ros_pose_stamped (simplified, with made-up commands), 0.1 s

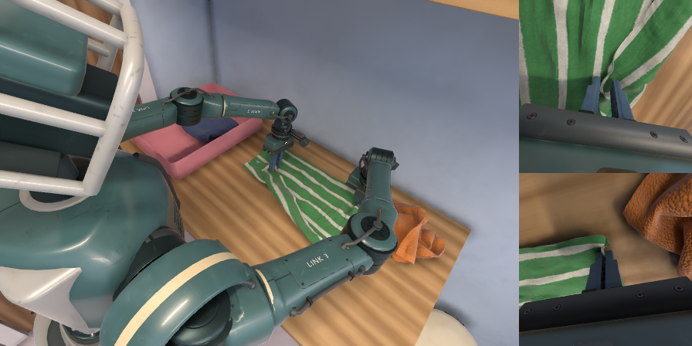R 649 -211 780, 14 3 -99, 0 -100 -3, 3. L 571 88 785, -21 -4 -98, -98 0 21, 17. Base. Camera 29 -351 1475, 50 47 -72, 70 -72 2
right_pose: {position: {x: 0.6494, y: -0.2110, z: 0.7804}, orientation: {x: -0.997, y: 0.001, z: -0.070, w: 0.014}}
right_gripper: {position: 0.0026}
left_pose: {position: {x: 0.5712, y: 0.0885, z: 0.7847}, orientation: {x: 0.705, y: -0.701, z: -0.061, w: 0.090}}
left_gripper: {position: 0.0172}
base: {forward: 0.0000, left: 0.0000, turn_left: 0.000}

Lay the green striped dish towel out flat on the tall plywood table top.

right_gripper: {position: 0.0000}
left_pose: {position: {x: 0.5711, y: 0.0885, z: 0.7858}, orientation: {x: 0.705, y: -0.702, z: -0.057, w: 0.088}}
base: {forward: 0.0000, left: -0.0002, turn_left: 0.000}
